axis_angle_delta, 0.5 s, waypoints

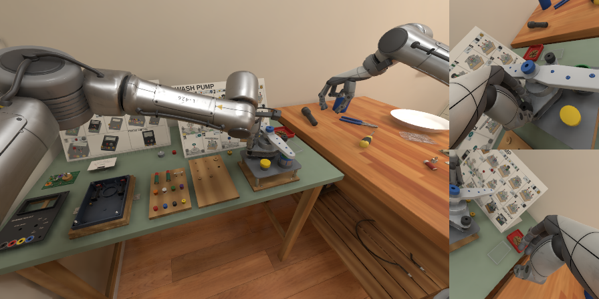R 655 -493 222, 0 0 -100, 88 47 0, 29, tips 15 28 134, 25 73 136, 7 73 135, -11 43 71. L 610 -188 132, 0 0 -100, -87 50 0, 14, tips 16 -36 134, 25 -65 135, 6 -67 135, -11 -45 61. Base. Camera 142 -18 461, 80 -13 -59, -16 -99 0

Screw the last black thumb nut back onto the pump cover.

right position: 0.0 0.1 0.0; gripper: 2.9; thumb: 0.0 0.0 0.0; middle: 0.0 0.0 0.0; ring: 0.0 0.0 0.0
left position: 0.1 0.0 0.0; rotation: -0.02 0.01 1.00 10.6; gripper: 1.8; thumb: 0.0 0.3 -0.1; index: 0.0 -0.2 0.0; middle: 0.0 -0.3 0.0; ring: 0.0 0.0 0.0
base: 0.0 0.0 0.0
